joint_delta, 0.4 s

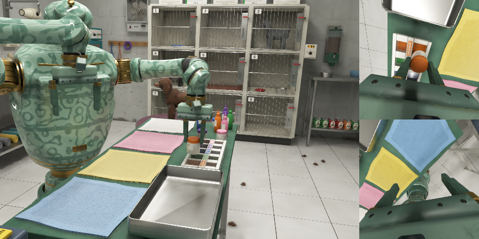R joints 133 35 -100 108 -99 110 -144, 453 -131 236, 0 0 -100, 0 -100 0, 110. L joints 110 40 -98 88 129 -105 26, 571 223 108, 0 -1 -100, -81 -58 0, 44. Torso joints 239. Base. Camera 1302 -501 430, -72 65 -24, 66 75 3

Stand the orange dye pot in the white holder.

L474475502471475522487497 B500500500
